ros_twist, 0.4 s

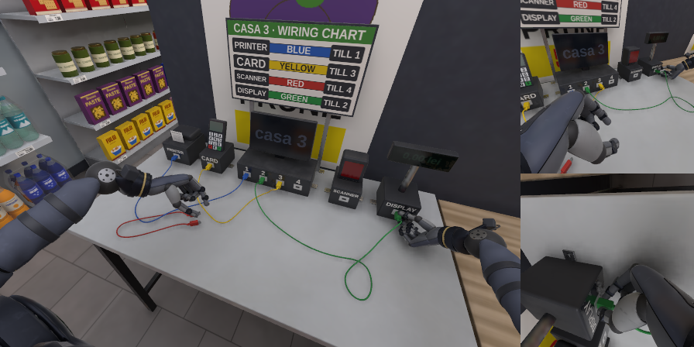R 750 -217 42, 64 77 -4, 2 -7 -100, 3, tips 15 35 123, 16 62 126, 7 45 63, -10 43 56, -22 42 51. L 442 331 177, -3 -65 -76, -98 17 -11, 13, tips 14 -27 124, 15 -67 125, 7 -44 74, -10 -40 66, -21 -39 59. Base. Head 22 40. Camera 129 32 631, 71 29 -64, 38 -93 0

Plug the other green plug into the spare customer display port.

right_twist: {linear: {x: 0.000, y: 0.000, z: 0.000}, angular: {x: 0.00, y: 0.00, z: 0.00}}
right_gripper: {position: 0.015}
right_thumb: {thumb_x: 0.000, thumb_y: -0.022, thumb_z: 0.003}
right_index: {index_x: -0.003, index_y: 0.021, index_z: -0.002}
right_middle: {middle_x: 0.000, middle_y: -0.004, middle_z: 0.009}
right_ring: {ring_x: 0.000, ring_y: -0.005, ring_z: 0.010}
right_little: {little_x: -0.001, little_y: -0.003, little_z: 0.007}
left_twist: {linear: {x: 0.000, y: 0.000, z: 0.000}, angular: {x: 0.00, y: 0.00, z: 0.00}}
left_gripper: {position: 0.013}
left_thumb: {thumb_x: 0.000, thumb_y: 0.000, thumb_z: 0.000}
left_index: {index_x: 0.000, index_y: 0.000, index_z: 0.000}
left_middle: {middle_x: 0.000, middle_y: 0.000, middle_z: 0.000}
left_ring: {ring_x: 0.000, ring_y: 0.000, ring_z: 0.000}
left_little: {little_x: 0.000, little_y: 0.000, little_z: 0.000}
cmd_vel: {linear: {x: 0.000, y: 0.000}, angular: {z: 0.000}}
head: {pan: 0.00, tilt: 0.00}
